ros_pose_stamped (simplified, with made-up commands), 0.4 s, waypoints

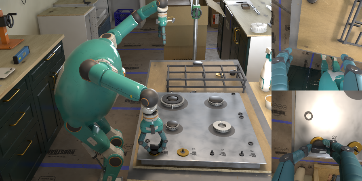R 276 -711 79, 4 1 -100, 100 3 4, 24, tips 0 -19 143, 12 22 146, -12 23 146. L 446 241 231, 0 1 -100, 0 -100 -1, 126, tips 0 75 145, 12 -74 147, -12 -74 147. Base. Camera 182 -1734 868, 3 89 -45, 100 -6 -5
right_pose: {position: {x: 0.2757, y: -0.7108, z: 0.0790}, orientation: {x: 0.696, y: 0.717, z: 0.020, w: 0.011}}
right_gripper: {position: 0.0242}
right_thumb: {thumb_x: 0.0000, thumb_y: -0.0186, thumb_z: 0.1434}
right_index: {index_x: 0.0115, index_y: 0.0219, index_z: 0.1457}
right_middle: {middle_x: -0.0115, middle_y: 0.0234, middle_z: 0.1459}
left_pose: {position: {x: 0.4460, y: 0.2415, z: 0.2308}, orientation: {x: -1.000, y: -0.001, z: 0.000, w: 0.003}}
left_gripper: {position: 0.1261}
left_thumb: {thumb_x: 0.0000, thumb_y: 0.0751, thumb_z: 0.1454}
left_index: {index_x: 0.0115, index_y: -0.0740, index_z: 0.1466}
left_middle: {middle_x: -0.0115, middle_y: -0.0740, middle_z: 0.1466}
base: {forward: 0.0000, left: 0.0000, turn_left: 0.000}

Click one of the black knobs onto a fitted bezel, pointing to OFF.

right_pose: {position: {x: 0.2758, y: -0.7109, z: 0.0811}, orientation: {x: 0.696, y: 0.717, z: 0.019, w: 0.011}}
right_gripper: {position: 0.0270}
right_thumb: {thumb_x: 0.0000, thumb_y: -0.0209, thumb_z: 0.1438}
right_index: {index_x: 0.0115, index_y: 0.0238, index_z: 0.1461}
right_middle: {middle_x: -0.0115, middle_y: 0.0253, middle_z: 0.1462}
left_pose: {position: {x: 0.4461, y: 0.2418, z: 0.2308}, orientation: {x: -1.000, y: -0.001, z: 0.000, w: 0.003}}
base: {forward: 0.0001, left: 0.0001, turn_left: 0.000}
